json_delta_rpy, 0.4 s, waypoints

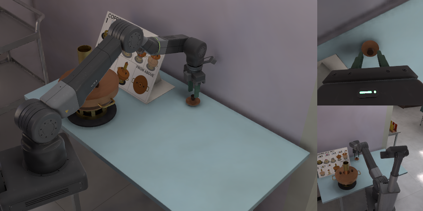R 772 178 62, 0 0 -100, 0 -100 0, 42. Base. Camera -101 -1224 1262, 35 71 -61, 89 -45 0

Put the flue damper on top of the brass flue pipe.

{"arm": {"position": {"x": 0.0, "y": 0.1, "z": -26.0}}, "base": {"forward": -0.2, "left": 0.1, "turn_left": 0.0}}
